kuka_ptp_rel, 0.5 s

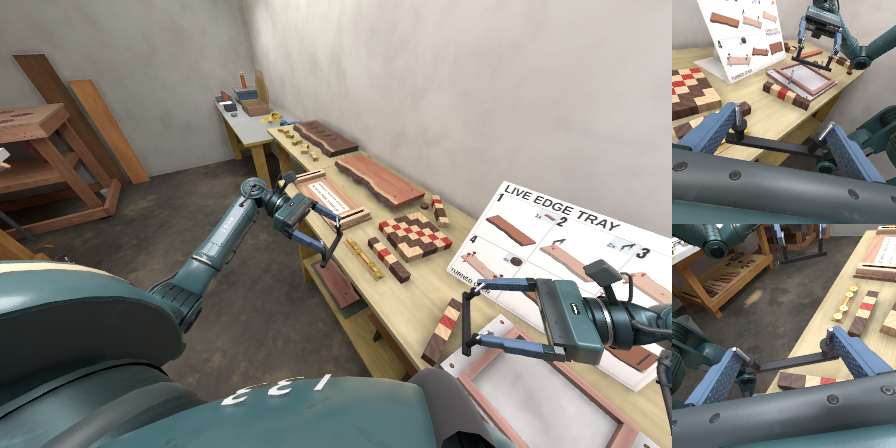R joints 12 26 1 113 -87 94 -57, 388 -141 204, 2 90 -44, 100 -1 2, 100. L joints 26 31 -4 84 -74 96 -71, 470 200 200, -1 -96 -29, -100 0 3, 101. Torso joints 480. Base. Camera 107 31 575, 70 28 -66, 38 -93 0

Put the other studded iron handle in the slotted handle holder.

R: PTP_REL {A1 -0.05, A2 0.02, A3 0.06, A4 0.05, A5 0.04, A6 0.01, A7 -0.01}
R: GRIP(92.0)
L: PTP_REL {A1 -0.04, A2 0.01, A3 0.02, A4 0.12, A5 0.00, A6 -0.03, A7 0.06}
L: GRIP(92.0)
SET_base({forward 18.3, left 53.2, turn_left -3.06})
